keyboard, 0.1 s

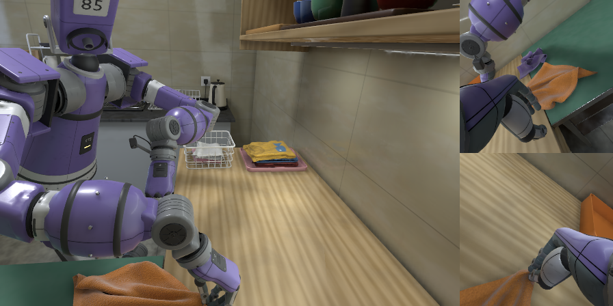R -20 485 386, -20 98 0, 98 20 10, 0, tips 15 37 124, 21 48 125, 4 46 124, -12 47 122. L -171 415 570, 0 100 0, -12 0 99, 29, tips 15 -25 124, 21 -68 125, 4 -69 126, -13 -69 121. Base. Camera 528, 1 38 92, 100 -4 0

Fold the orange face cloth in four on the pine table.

B 0 0 0.2
